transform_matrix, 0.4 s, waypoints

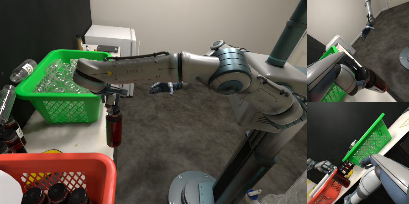R 473 -110 152, 19 98 -1, 98 -19 -1, 93, tips 15 -10 122, 21 103 119, 4 105 123, -12 106 119, -28 101 99. L 636 203 233, 0 -2 -100, 0 100 -2, 32, tips 16 -23 122, 20 -72 123, 3 -66 123, -13 -61 120, -27 -63 108. Camera 457 678 635, 5 -81 -58, -98 -15 12
right matrix: 0.009 0.982 0.191 0.473 0.009 -0.191 0.982 -0.110 1.000 -0.007 -0.011 0.152; gripper: 0.093; thumb: 0.015 -0.010 0.122; index: 0.021 0.103 0.119; middle: 0.004 0.105 0.123; ring: -0.012 0.106 0.119; little: -0.028 0.101 0.099
left matrix: -1.000 0.000 0.003 0.636 0.000 1.000 -0.019 0.203 -0.003 -0.019 -1.000 0.233; gripper: 0.032; thumb: 0.016 -0.023 0.122; index: 0.020 -0.072 0.123; middle: 0.003 -0.066 0.123; ring: -0.013 -0.061 0.120; little: -0.027 -0.063 0.108

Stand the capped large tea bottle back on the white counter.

right matrix: 0.009 0.982 0.190 0.473 0.008 -0.191 0.982 -0.111 1.000 -0.007 -0.010 0.153; ring: -0.012 0.106 0.120; little: -0.028 0.101 0.098
left matrix: -0.880 -0.474 0.016 0.709 -0.474 0.880 -0.010 0.256 -0.009 -0.016 -1.000 0.225; gripper: 0.017; thumb: 0.017 -0.060 0.105; index: 0.021 -0.043 0.116; middle: 0.005 -0.055 0.119
